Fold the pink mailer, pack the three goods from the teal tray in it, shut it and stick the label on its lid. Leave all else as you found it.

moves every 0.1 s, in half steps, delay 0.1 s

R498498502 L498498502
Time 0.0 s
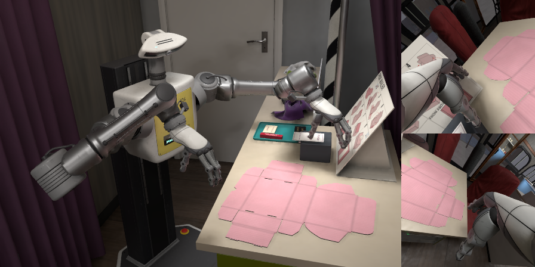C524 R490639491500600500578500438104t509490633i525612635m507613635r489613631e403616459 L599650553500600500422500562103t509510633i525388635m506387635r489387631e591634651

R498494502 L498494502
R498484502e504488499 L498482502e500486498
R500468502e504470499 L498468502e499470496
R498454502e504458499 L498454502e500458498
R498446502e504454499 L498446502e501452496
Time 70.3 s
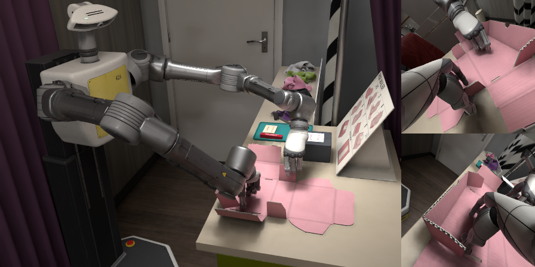C524 R524679511501600501534499594030t514519622i516582624m507547580r489543571e450583463 L565671538500600500534500594016t516472622i518426623m507453581r489457571e524612629

hold
hold
L500500498t500497500i500503500
L499500496t501495500i501504500
L497500496i501504500
L497500496t501495500i500505500
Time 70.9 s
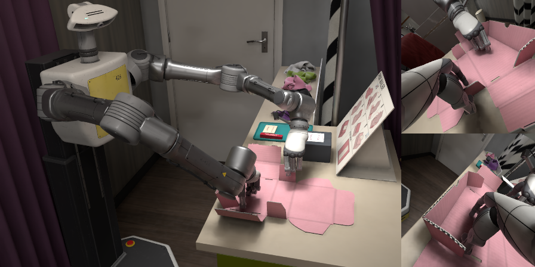C524 R524679511500600501534499594030t514519622i516582624m507547580r489543571e450583463 L565671538500600500534500594013t516470622i518428623m507453581r489457571e524612629

Ri499500500 L497500496t501495500i500504500
Lt501495500i500504500
Lt501495500i501505500
Lt501495500
Lt501495500i501505500
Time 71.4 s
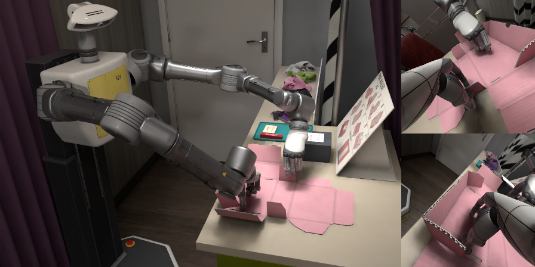C524 R524679511500600501534499594030t515519622i516583623m507547580r489543571e450583463 L565671537500600500534500594002t518462622i519434624m507453580r489457571e524612628

Lt501495500i500505500
Lt500501500i500505500
L498500498t500501500i500505500
Ri499500501 Lt500499500i500501500
Lt501494498i501502498m500500499r500500499
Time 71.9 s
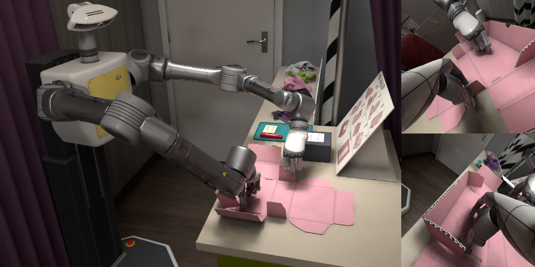C524 R524679511500600501534499594030t515519622i516583623m507547580r489543571e450583463 L565671537500600500534500594000t518460623i519441624m507453580r489457571e524612628

Lt501491497i501505496m500500496r500500497
L494496503499500492500t501489496i501508496r500500497
L481488507493500481500t501490496i501508496m500500497r500500497
L469482513490500473500t500492497i501507497m500500497r500500497
L464484513490500471500t501491496i502509495m500500497r500500497
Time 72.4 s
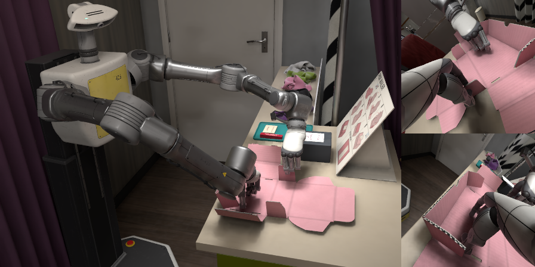C524 R524679511500600501534499594030t515519622i516583623m507547580r489543571e450583463 L564670537506600498534499594000t519456622i519442623m507453577r489457568e524611633

L462488514489500469500t501489495i502510494m500500497r500500497
L459490512487500469500t501487494i502512493m500500497r500499497
Rt499497503i499501501 L457494510488500471500t501486493m500500497r500499497
L457500508488502471500t501486493i503513492m500500497r500499497
L457506508487502469500t501486494m500500497r500499498
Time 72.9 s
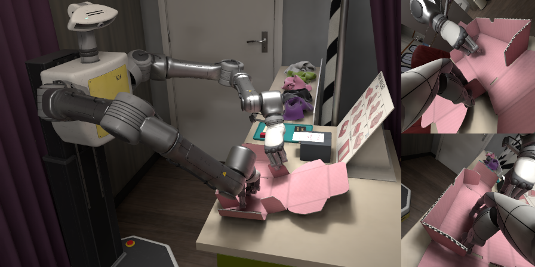C524 R524679511500600501534499594028t515520622i516582623m507547580r489543571e450583463 L556667541533594490532499595000t518457623i519442624m507453572r489456563e523612652

L457514508487502469500t501485494m500499497
Rt499496502i499502501 L459522508488502471500t501485494r500498499
L461532508490502471500t502485494i503513492
Ri499503501 L468536505493502477500t502484494
L482534503496502486500t502484494
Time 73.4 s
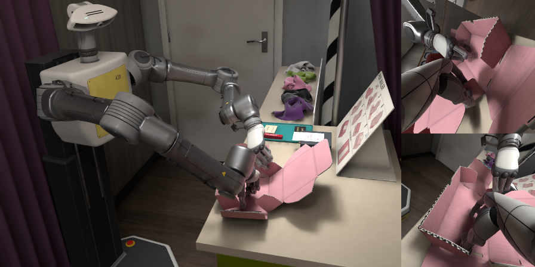C524 R524679511500600501534499594029t515519622i516581623m507547580r489543571e450583463 L548669544557580480533500594000t518458622i521441624m507452568r489454561e517626663

L492534499t502484493
L498536498t502483493
Ri499504501 L500536498500500502500t502483493
L502538500t502482493
L502538500t502482493
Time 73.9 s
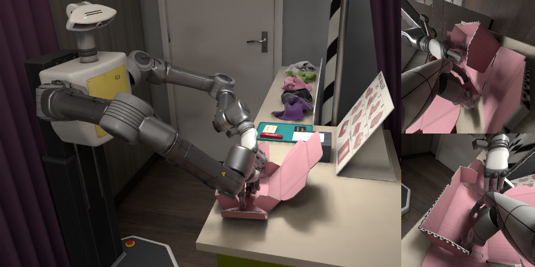C524 R524679511500600501534499594029t515519622i516582623m507547580r489543571e450583463 L545671544563575478533500594000t518461623i524443623m507451566r489454560e514632664

Rt499495503i499504501 Lt502481493
Lt502481492
Ri499504501 Lt502480492i498509495
Rt499495502i499504501 Lt502480492
L504522499t502480492
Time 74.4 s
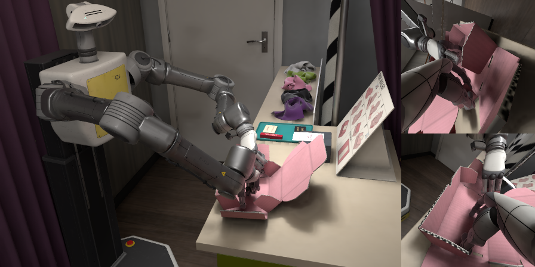C524 R524679511500600501534499594030t515519622i516582623m507547580r489543571e450583464 L545673544563575478533501594000t517462624i522445621m507451565r489454560e513634664

L503514504t503480492
L501506508503500508500t503480492
L505500505507498517500t502481492e518460497
L508498501510498525500t502482492i502509495
Rt499495503 L512496498511498531500t502483492
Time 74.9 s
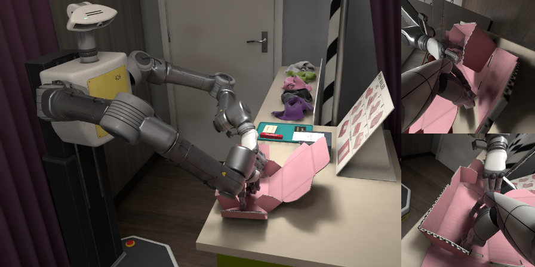C524 R524679511500600501534499594030t515519622i516583623m507547580r489543571e450583463 L545673545559579480532500595000t518460624i520445622m507451566r489454560e515630665

L514496496511496535500t502483492
L518496495511496537500t502483492
L518498495511498537500t502484492
L518498495511498535500t502484492i500510494
L518500495511498535500t502484493
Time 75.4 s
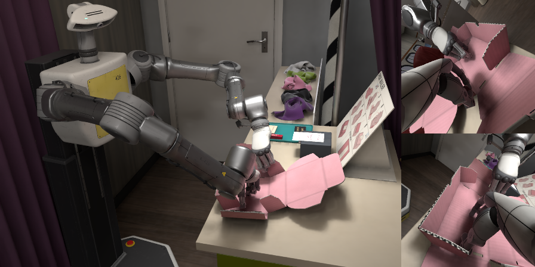C524 R524679511500600501534499594030t515519622i516583623m507547580r489543571e450583463 L548672545533594490529500596000t518459623i522445621m507451566r489454560e521615658

L519500495511498535500
Rt499494503 L519502493511498533500
Ri499503502 L519502489508500525500
L520500487506502515500
L522500485503506506500
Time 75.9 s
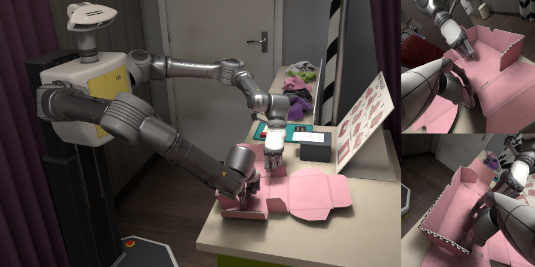C524 R524679511500600501535499594030t515519622i516583623m507547580r489543571e450583463 L551672544504600499528500596000t518459623i523445621m507451567r489454560e524610647

L524500482502506502500
L523500480500506502500
Rt499494502i499502501 L520500483500506502500
L512500488
hold
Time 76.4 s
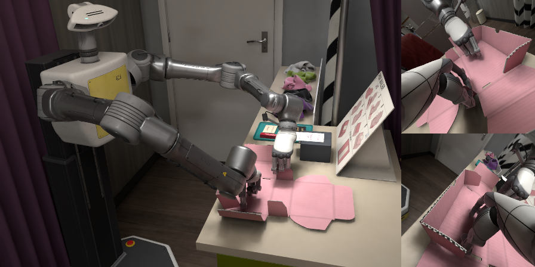C524 R525679511501600501535499594031t514518623i516584624m507547580r489543571e450583463 L556672540499600500533500595000t518459623i523445621m507451567r489454560e524611638

hold
R494516499t499494503 Lt503485493
R494506499t498490506i500506505 Lt501493497i499505497
R494492499t497484509i500511509 Lt500501500i500501500
R494482499t496481509i500515510 Li500499500
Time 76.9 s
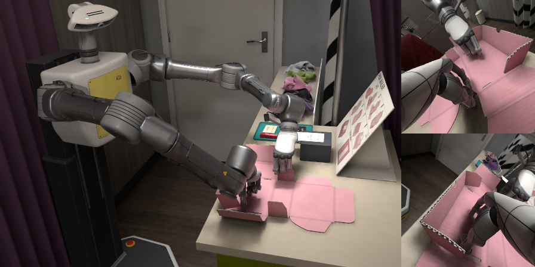C524 R525678511500600501534499594034t514517626i516587627m507547580r489543571e450582463 L557672540499600500533500594000t518459623i522445621m507451567r489454560e524611637

R496480499t496480505i501511507
R498482502500498500500t498487500i501506502 Lt500500499i500498500
R501484508t499492499i500504500 L498498502t500501499i500498500m500500501
R504490512500496500500t500501500i500502499 L504494501500498498500t499505499i500494501m500500502r500501502
R503494510t501504502 L512492500499498496500t499506500i498492502m500503505r500502505
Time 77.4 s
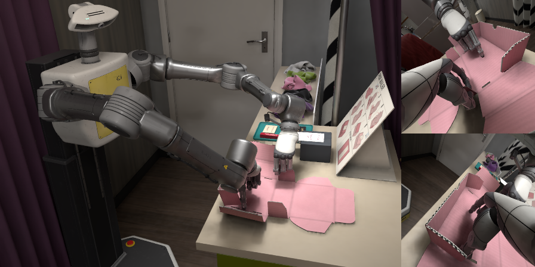C524 R525674511500600500533500594066t509493632i516603636m507547580r489543571e449579464 L558672540500600500533500594000t518462623i523442621m507452568r489454560e524611637

R503498510 L516490498499498496500t499503500i498493502m500500507r500501506
R503498510500498500500 L514490498499496496500i497496501m500500507r500501506e502492486
R503498510500496500500 L514488496497496496500m500500506r500501505e502494486
R501498508 L514490498i498499500m500500504r500501504e500498486
R501504506 L508494499500498498500m500500503
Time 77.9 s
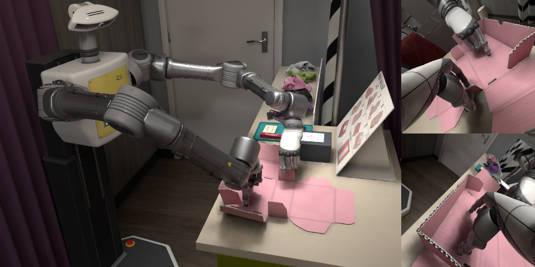C524 R526673514500600501530499595061t510498634i516603635m507547580r489543571e451579465 L562670539503600499530500595006t517466623i519434623m507453578r489456569e525609636

R500510502
R498514500
R496514501
R496514501
R498514500
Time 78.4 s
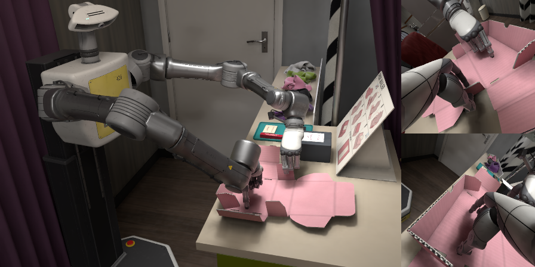C524 R527676514500600501530499595061t510498634i516603635m507547580r489543571e452581466 L563670539503600499529500596006t517466623i518433623m507453580r489456571e525609635

R498518500
R498524498t500502499
R498532498
R498536498i500501501
R498538498t501504501
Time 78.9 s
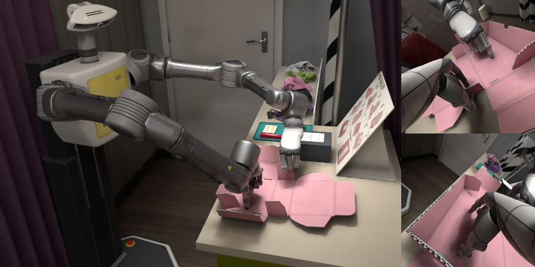C524 R527677514501600501531499595063t510496633i517603635m507547580r489543571e452582466 L563669539504600499530500596006t517466623i518433623m507453580r489456571e525609635

hold
Ri499501500
Rt501505501i499502499
hold
Rt501506501
L504500499
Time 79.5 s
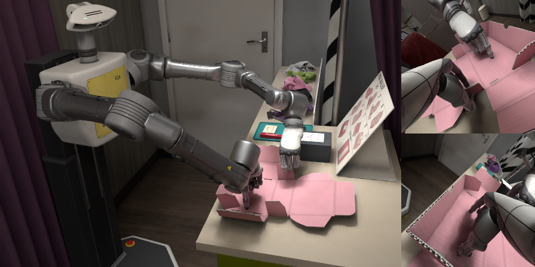C524 R527677514501600501531499595062t510496633i517603636m507547580r489543571e453583466 L563669539504600499530500596006t517466623i518433623m507453580r489456571e525609634

Rt501507501i499503499 L504502499
L504502499
Rt501507502
hold
Rt501508502
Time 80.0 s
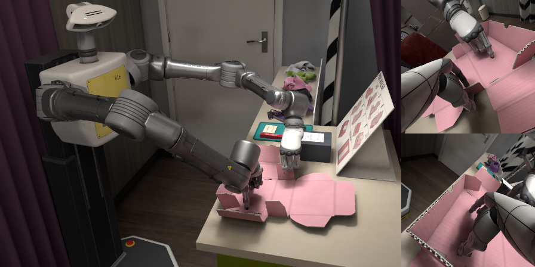C524 R527677514500600500531499595062t510497633i517603635m507547580r489543571e453582467 L563669539504600499529500596006t517466623i518433623m507453580r489456571e525609634

Lt501495499i500503500
Rt501509501i498503500 Lt501494499i500504500
Lt501494500i500504501
Lt501496500i501505500
Rt501509501 Lt501496500i501505500
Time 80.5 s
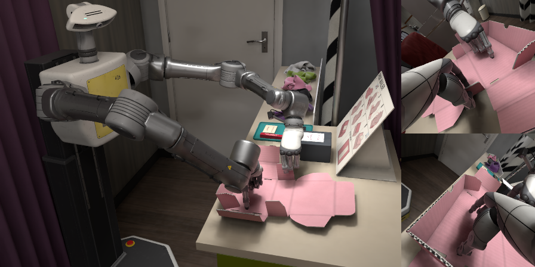C524 R527677514501600500530499595062t510497634i516603636m507547580r489543571e453582467 L563669539504600499530500596000t518461622i519437624m507453580r489456571e525609634

Lt501495500i501506500
Rt501510501 Lt501495500i500505500
Lt500497499i500503498
Lt501492496i502509494m500500497r500500498
Lt501486493i503514491r500500497
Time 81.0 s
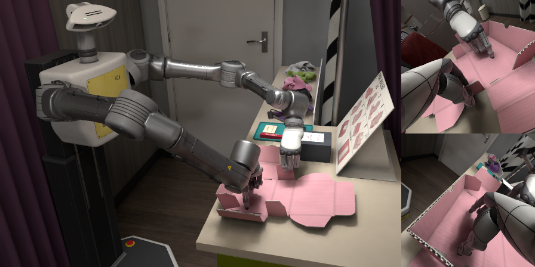C524 R527677514501600500530499595062t510497633i516604636m507547580r489543571e453582467 L563669539504600499530500596000t518457623i519441625m507453580r489456571e525609634

Lt501486493i503514491m500500496r500500497
Rt502511501 Lt501485494i502514492m500500497r500500497
Lt501486494m500500497r500500497
Lt501486494m500500497r500500497
Rt502511502 Lt501486494m500500497r500499497
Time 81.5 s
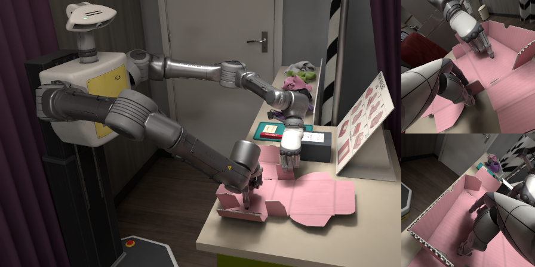C524 R527677514501600500530499595062t510498633i516604636m507547580r489543571e453582467 L563669539504600499530500596000t519456622i520442623m507453575r489456566e525609634

Lt501486494m500500497r500499497
Lt501486494m500500497r500499497
Lt501486494m500500497
Lt501486494m500499497r500499498
Ri498502499 Lt502486494
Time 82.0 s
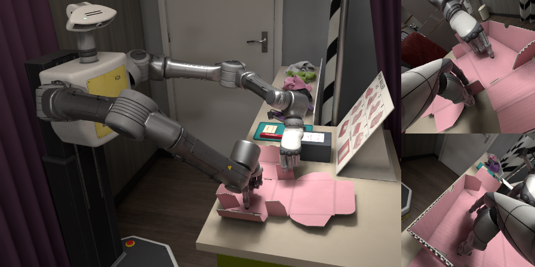C524 R527677514500600500530500595062t510498634i516604636m507547580r489543571e453582467 L563669539504600499529500596000t519456622i521442623m507453570r489455561e525609634

Rt502512501 Lt502486494m500499499r499499499
L496498503497502494500t502486494
Rt502512502 L484492504495502482500t502486494r500499500
L473490508492502475500t502486494
R498538500502500500500 L467492509490502471500t502486494
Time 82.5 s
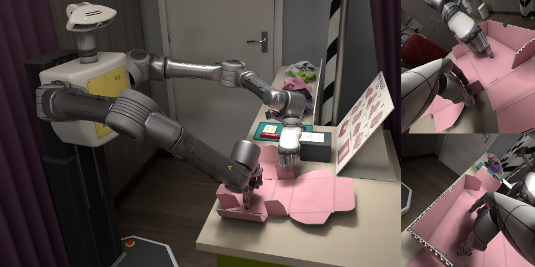C524 R527677514500600500530500595062t510498633i516604635m507547580r489543571e453582467 L562669539509600498530499595000t519456622i521442624m507452568r489454560e525609638

Rt502513502 L465496509490502473500t502486493
Ri498502500 L463500509490502473500t502486493
Rt502513501 L463506509490500473500t502486493
Rt502513501 L463510509490500473500t502486493
Rt501507501i499500500 L471512506493502481500t502486493e490522530
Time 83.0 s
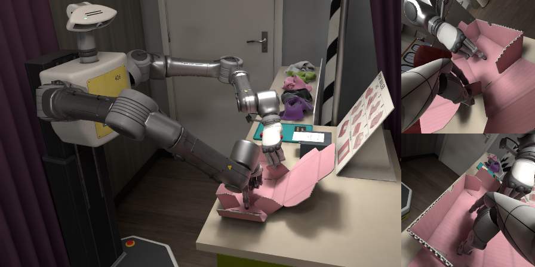C524 R527677514501600500530500595061t510498634i516604636m507547580r489543571e453582467 L554667541535593489530500595000t519456622i521442624m507452568r489453560e523610653

Rt500507501i500494501m500500498r500500499 L484508504497502490500t502486493
Rt500508501i500492501m500500496r500500497 L494506501t502486494
Rt500508501
Rt500508501i500494501m500500497r500500497 L498504498
Rt500508501i500496500m500500497r500500497 L496506499500500500500
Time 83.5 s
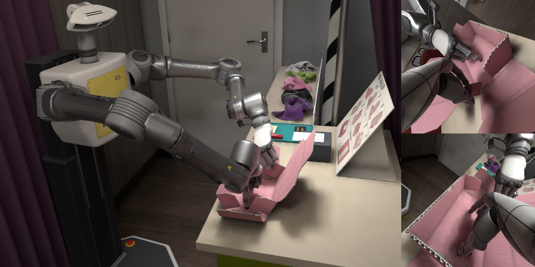C524 R527677515501600501530499595063t510496633i517602636m507547577r489543569e453583466 L551668542544589486531500595000t519456622i521442624m507452568r489453560e522613657

Rt500507501m500500497r500500497 L486512502499500490500
Rt500507501i499497500r500501498 L477518505495500481500
Ri500498501 L471526508492500475500
Rt501506501i500499501m500500501r500501501 L473528508492500475500
Rm500500502r500500502 L481528505493500481500
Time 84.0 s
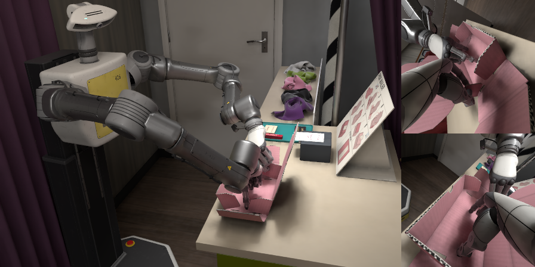C524 R527677515501600501531499595063t510495633i517602635m507547573r489544565e453583466 L548670543554582483531500595000t519456622i521442624m507452568r489453560e519621661

Rt500505501i499500500m500500503 L488524502496500486500
Rr500499502 L494522501
Rt500504501m500500502 L496524499
Rm500500502r500500502 L498526498
Ri500501500 L498528500
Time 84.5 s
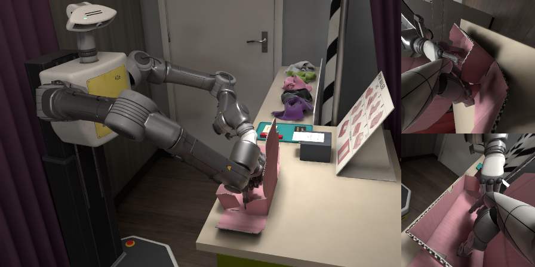C524 R527677515501600501530499595063t510496633i517602636m507547577r489544568e453583466 L545672544563575480531500595000t519456622i521442623m507452568r489453560e515630664

L500524500
Rm500500501r500500501
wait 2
R497520496
R497502496
R496478499 Lt502485494
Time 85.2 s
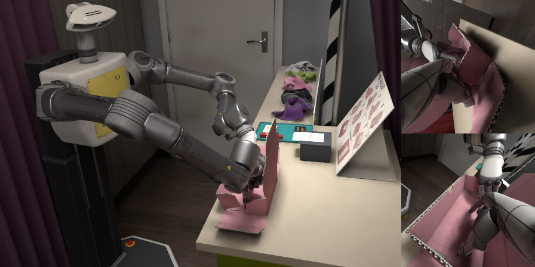C524 R527677515501600501530499595062t510496634i517603636m507547579r489544570e453583466 L545673544563575479531500595000t519457622i521443623m507452568r489453560e515631664

R496454499t500504500i499498500m500500499 Lt502485494
R494428499t500500499i500501500m500500502r500499502 Lt502485494
R493416497t500499500i500501500m500500502e488442502 Lt502485494
R493426495r500500501e488450502 Lt502485494
R495462497e494478501 Lt502484493
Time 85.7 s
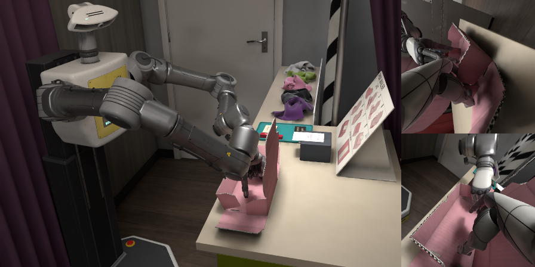C524 R526664514501600501530499595060t510499634i516604636m507547580r489543571e449572465 L545674544563575480531500595000t518457622i521443622m507452568r489453560e515631664

R498492498e502500502 Lt502485493
Re507508503 Lt502485494
Lt502484494
R498498500 L498498500500500500500t502484494
Lt502484493
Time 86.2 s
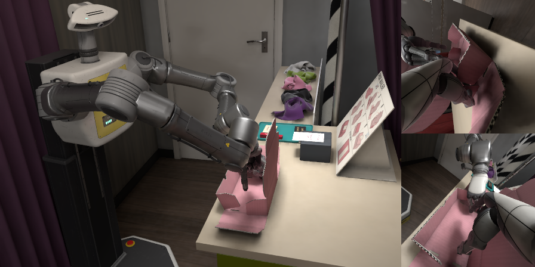C524 R526659513500600501530499595060t510499634i516604636m507547580r489543571e448569465 L545674544563575480531500595000t518457622i521443622m507452568r489453560e514631664

Lt502485493
Lt502485493
Lt502485493
Lt502485493
R497486496 L498514502t502485493
R494464489504500497500 L496524503502500500500t502485493
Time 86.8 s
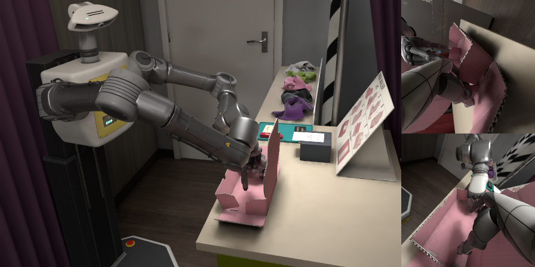C524 R526659513500600501530499595060t510499634i516604636m507547580r489543571e448569465 L545673544563575479531501595000t518457622i521443623m507452568r489453560e515630664

R483456464511502494500 L498526502t502485494
R466462434521506493500 Lt502485494
R455472414527508492500 Lt502485494
R452480406531508489500 Lt502485494
R452484406531506489500 L500518502502500502500t502485494
